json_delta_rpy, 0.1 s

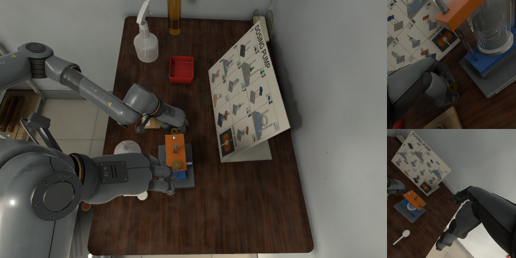R 505 -78 379, 0 0 -100, 100 0 0, 96, tips 17 -13 122, 29 106 123, 6 107 125, -18 107 121. L 637 180 22, 0 2 -100, -97 26 1, 19, tips 17 -28 123, 25 -65 125, 6 -63 125, -13 -57 121. Camera 555 -217 844, 17 42 -89, 96 -27 5

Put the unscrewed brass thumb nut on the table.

{"left": {"position": {"x": 0.0, "y": 0.0, "z": -2.8}, "grip": 0.05, "thumb": {"thumb_x": -1.1, "thumb_y": 7.4, "thumb_z": 2.5}, "index": {"index_x": 0.5, "index_y": -5.9, "index_z": 2.0}, "middle": {"middle_x": 0.0, "middle_y": -2.0, "middle_z": 1.0}}}
